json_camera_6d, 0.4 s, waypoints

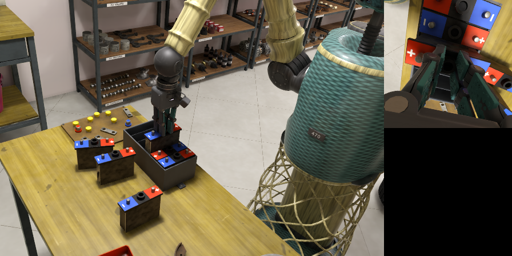R -93 -4 1167, -11 82 57, -77 29 -57, 19. Base. Camera 835, 11 -81 -57
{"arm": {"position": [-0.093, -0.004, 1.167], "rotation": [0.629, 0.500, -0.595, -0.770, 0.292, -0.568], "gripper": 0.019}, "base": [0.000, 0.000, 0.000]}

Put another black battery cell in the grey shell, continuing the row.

{"arm": {"position": [-0.097, 0.030, 1.191], "rotation": [0.629, 0.501, -0.595, -0.770, 0.292, -0.568], "gripper": 0.000}, "base": [0.000, 0.000, 0.000]}
